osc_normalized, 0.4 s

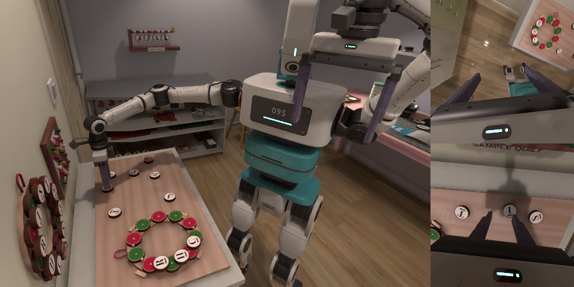R 468 -565 75, 0 1 -100, -59 -81 -1, 57. L 395 195 536, 0 0 -100, 0 -100 0, 128. Base. Camera 905 262 745, -72 -49 -49, -57 82 4

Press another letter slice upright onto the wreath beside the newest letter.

[-0.038, -0.124, -0.133, 0.002, 0.002, -0.293, 0.10, 0.000, 0.000, 0.000, 0.000, 0.000, 0.000, -1.00, 0.000, 0.000, 0.000]
